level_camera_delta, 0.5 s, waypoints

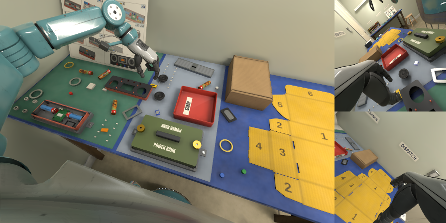R 500 157 2, 0 100 0, 31 0 95, 96, tips 15 -12 123, 21 106 124, 4 106 125. L -74 391 425, -2 100 -6, -97 0 23, 22, tips 15 -21 124, 15 -73 125, 7 -44 75. Base. Head 18 57. Camera 470, 0 84 54, 100 0 0

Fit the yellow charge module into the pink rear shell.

R500500500 L510529519501521499499t500500500i500500500m500500500 B500500500
